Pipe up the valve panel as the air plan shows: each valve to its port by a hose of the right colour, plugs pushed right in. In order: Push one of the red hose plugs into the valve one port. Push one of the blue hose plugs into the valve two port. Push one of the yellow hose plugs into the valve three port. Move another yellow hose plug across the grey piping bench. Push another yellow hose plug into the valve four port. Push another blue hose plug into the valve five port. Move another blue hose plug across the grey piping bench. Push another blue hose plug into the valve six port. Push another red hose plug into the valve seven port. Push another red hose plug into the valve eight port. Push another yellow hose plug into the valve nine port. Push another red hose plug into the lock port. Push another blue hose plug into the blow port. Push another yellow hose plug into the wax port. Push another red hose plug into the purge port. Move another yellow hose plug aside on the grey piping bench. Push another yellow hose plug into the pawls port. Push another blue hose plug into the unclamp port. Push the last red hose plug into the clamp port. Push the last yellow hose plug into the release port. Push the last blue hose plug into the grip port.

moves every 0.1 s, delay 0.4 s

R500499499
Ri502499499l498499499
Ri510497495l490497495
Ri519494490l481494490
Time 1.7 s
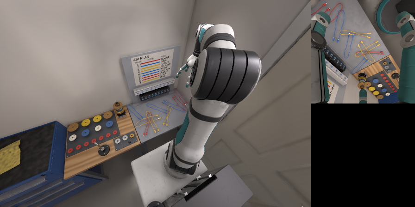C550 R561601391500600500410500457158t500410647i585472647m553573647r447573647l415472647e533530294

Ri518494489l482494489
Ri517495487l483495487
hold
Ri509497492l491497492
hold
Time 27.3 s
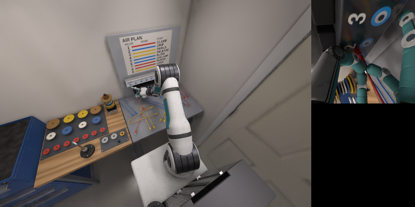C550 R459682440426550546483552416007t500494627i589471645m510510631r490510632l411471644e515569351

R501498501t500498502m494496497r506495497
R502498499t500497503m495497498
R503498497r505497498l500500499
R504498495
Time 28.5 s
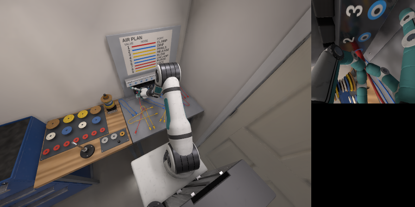C550 R460681437427549547482552417005t500491630i591470644m509508632r492508632l408470644e516567349

Rm496499499r504499498
Ri501499499l498500499
Rl499500499
Rt500501500i501500500r504499498
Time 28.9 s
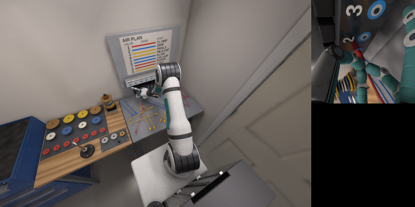C550 R460681437427549547482552417005t500491631i595469642m509508632r492508633l405469642e516567349

R502499497t500499500i503500499m497500498r503500498l498499499
R503498496t500493501i508498495m501505499r499505499l492497495
R505497493t500487502i512496491m505510500r495511500l486495490
R508495489t500486501i512496491m506511500r494512500l487496490
R510493485i509497492m505508501
R512493481501499500500t500496500l496499496
R514493477505493497500
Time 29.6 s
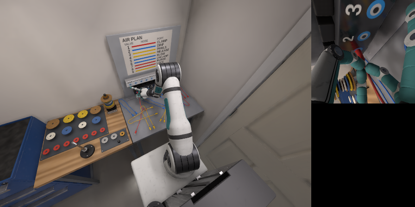C550 R461681436427549547482552417010t500487632i601467638m509510632r491509632l399467638e517566349

R514494472510483492500i504499496
R512496470515474489500i504499496
R510499472519467488500
R507501475521464489500i504498496
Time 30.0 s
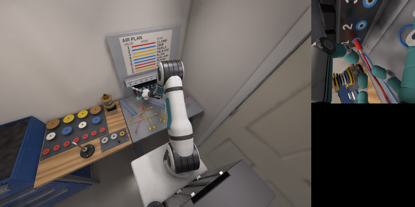C550 R466679428426549546484554417032t500476632i610465632m514519633r486519633l388464630e520561345

R505502478521463490500i504498496
R503502480521462491500
R502502481521462492500
R501502482520461492500
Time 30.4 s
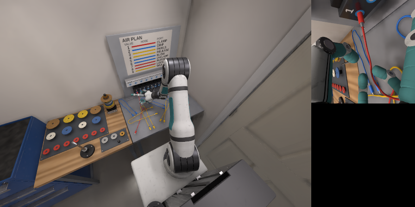C550 R470678416420553527526572436033t500475632i610465632m515519633r485520633l387463629e524559344

R500502483519460493500
R499502483518460494500
R498502484517460494500
R497502484516459495500
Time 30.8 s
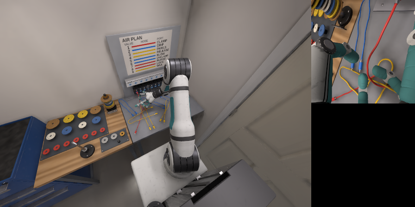C550 R471679406421561499560579487033t500475632i612463630m515519633r485520633l387463629e524560345

R496503484515458495500
R493503485513458495500
R489503487511457495500
R485503492511457495500
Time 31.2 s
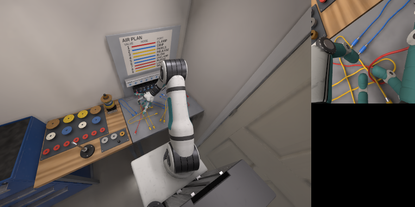C550 R470681398437572472557568547033t500475632i612463630m515519633r485520633l387463629e518562346

R482503498511457495500
R481502503510458494500
R480503506509458494500
R479503510508459493500
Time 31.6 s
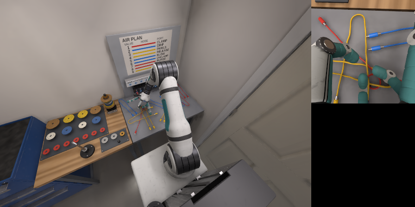C550 R468683392464582456522553582033t500475632i612463630m515519633r485520633l387463629e510563346

R478505513507462493500
R482508511505470494500
R490511506503482495500
R497509502502492497500
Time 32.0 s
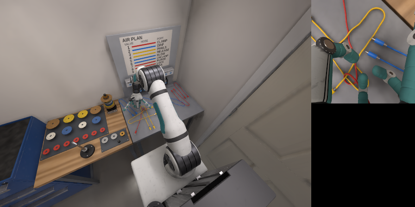C550 R460685394506591459462540584033t500475632i612463630m515519633r485520633l387463629e493571344

hold
hold
R501499500500500501500
hold
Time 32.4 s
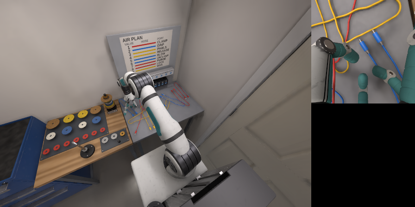C550 R454689399528592471436540566033t500475632i612463630m515519633r485520633l387463629e485579344

hold
R504504496
R507508492499501499500
R509512488500502499500
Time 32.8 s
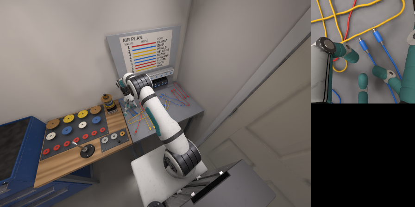C550 R453689399528592472435539565033t500475632i612463630m515519633r485520633l387463629e485579344

R510514486500503500500
R508513488
R506512492500502501500
R504511496
